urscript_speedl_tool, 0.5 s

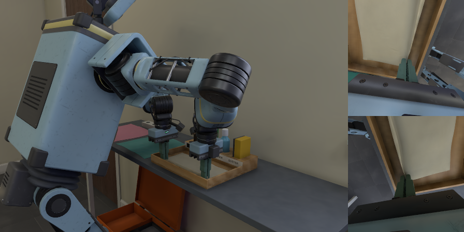R 103 423 935, -2 100 3, 77 -1 64, 3. L -40 425 1108, 3 100 -1, -77 1 -63, 3. Base. Camera 452, 0 23 97, 100 0 0

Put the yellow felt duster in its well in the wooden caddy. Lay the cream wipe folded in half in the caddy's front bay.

speedl(in_tool([-0.001, -0.001, 0.000, 0.00, 0.00, 0.00]), a=5) # right
rq_move(205) # right
speedl(in_tool([-0.001, -0.001, 0.000, 0.00, 0.00, 0.00]), a=5) # left
rq_move(205) # left
set_base([0.000, 0.000, 0.000])
